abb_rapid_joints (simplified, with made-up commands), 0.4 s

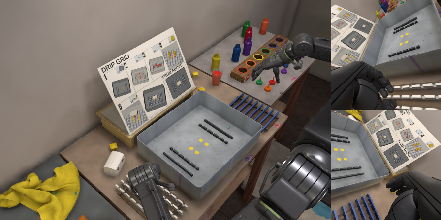R joints -7 76 7 123 78 -60 0, 433 -328 241, 0 0 -100, 86 51 0, 81, tips 13 -10 103, 18 89 104, 3 90 105, -11 90 102, -24 88 86. L joints 10 64 -19 108 83 -60 -33, 448 301 143, -1 0 -100, -61 79 0, 9, tips 13 -28 103, 20 -50 105, 5 -50 105, -8 -34 55, -18 -33 50. Torso joints 804. Base. Camera 14 691 1060, 50 -51 -70, -71 -70 0
T_ROB_R: MoveAbsJ [-7.3,75.9,6.8,122.5,78.1,-60.0,-0.5], v10, fine, tool0;
T_ROB_R: g_MoveTo 80.6;
T_ROB_R: Set_thumb [12.7,-10.4,103.3];
T_ROB_R: Set_index [17.7,89.0,104.3];
T_ROB_R: Set_middle [3.3,89.7,105.3];
T_ROB_R: Set_ring [-10.5,90.0,102.2];
T_ROB_R: Set_little [-23.7,87.9,85.7];
T_ROB_L: MoveAbsJ [10.2,63.8,-18.7,107.9,82.7,-59.5,-33.4], v10, fine, tool0;
T_ROB_L: g_MoveTo 9.4;
T_ROB_L: Set_thumb [13.2,-28.2,103.4];
T_ROB_L: Set_index [19.7,-50.0,104.8];
T_ROB_L: Set_middle [5.4,-50.4,104.5];
T_ROB_L: Set_ring [-8.4,-34.0,55.2];
T_ROB_L: Set_little [-17.9,-32.8,49.8];
Set_torso [803.7];
Set_base [0.0,0.0,0.0];

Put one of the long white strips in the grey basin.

T_ROB_R: MoveAbsJ [-7.4,75.9,6.9,122.5,78.1,-60.0,-0.5], v10, fine, tool0;
T_ROB_R: Set_thumb [12.5,-10.3,103.3];
T_ROB_R: Set_index [17.8,89.0,104.3];
T_ROB_R: Set_ring [-10.6,89.9,102.2];
T_ROB_R: Set_little [-23.7,87.8,85.8];
T_ROB_L: MoveAbsJ [23.6,51.5,-28.6,95.4,85.2,-70.5,-54.8], v150, fine, tool0;
T_ROB_L: g_MoveTo 14.0;
T_ROB_L: Set_thumb [12.4,-26.0,104.0];
T_ROB_L: Set_index [19.7,-52.4,105.4];
T_ROB_L: Set_middle [5.4,-53.0,105.2];
T_ROB_L: Set_ring [-8.4,-33.9,55.9];
T_ROB_L: Set_little [-18.1,-32.8,50.7];
Set_base [0.0,-0.2,0.0];
